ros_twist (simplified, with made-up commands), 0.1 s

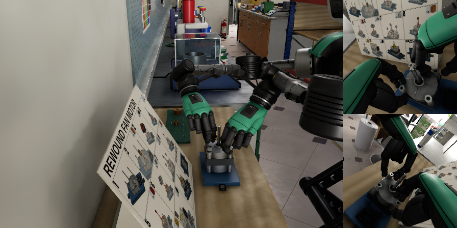R 494 -30 953, -15 14 -98, -25 95 18, 18, tips 15 30 125, 24 63 125, 7 64 125, -10 40 66, -21 39 59. L 433 29 951, 16 -14 -98, -70 -71 -1, 18, tips 15 -30 124, 24 -63 126, 6 -63 125, -10 -40 66, -22 -39 60. Base. Camera 573 762 1363, 3 -92 -39, -100 -2 -3

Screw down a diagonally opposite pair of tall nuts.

right_twist: {linear: {x: 0.000, y: 0.000, z: 0.000}, angular: {x: -0.03, y: 0.01, z: -0.03}}
right_gripper: {position: 0.007}
right_thumb: {thumb_x: 0.000, thumb_y: 0.000, thumb_z: 0.000}
right_index: {index_x: 0.000, index_y: 0.000, index_z: 0.000}
right_middle: {middle_x: 0.000, middle_y: 0.000, middle_z: 0.000}
right_ring: {ring_x: 0.000, ring_y: 0.000, ring_z: 0.000}
right_little: {little_x: 0.000, little_y: 0.000, little_z: 0.000}
left_twist: {linear: {x: 0.000, y: 0.001, z: 0.005}, angular: {x: -0.01, y: -0.01, z: -0.03}}
left_gripper: {position: 0.009}
left_thumb: {thumb_x: 0.000, thumb_y: 0.000, thumb_z: 0.000}
left_index: {index_x: 0.000, index_y: 0.000, index_z: 0.000}
left_middle: {middle_x: 0.000, middle_y: 0.000, middle_z: 0.000}
left_ring: {ring_x: 0.000, ring_y: 0.000, ring_z: 0.000}
left_little: {little_x: 0.000, little_y: 0.000, little_z: 0.000}
cmd_vel: {linear: {x: 0.000, y: 0.000}, angular: {z: 0.00}}
